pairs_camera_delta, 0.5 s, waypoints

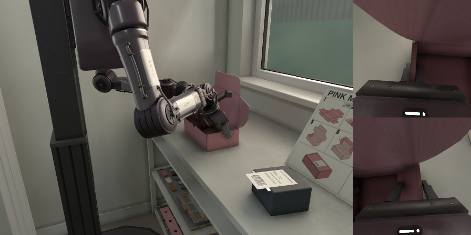R 199 62 1081, 49 73 48, 34 34 -88, 54. L 128 33 1280, 49 75 44, 34 30 -89, 10. Base. Camera 477, -3 -95 -32

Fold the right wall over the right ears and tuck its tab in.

R: position x=+4 y=+21 z=-9 rotation rx=-2.8 ry=+0.6 rz=-0.8 grip=-1 | L: position x=+0 y=+0 z=+0 rotation rx=-0.7 ry=+0.4 rz=-0.4 grip=-1 | base forward=+0 left=+0 turn_left=+0.0
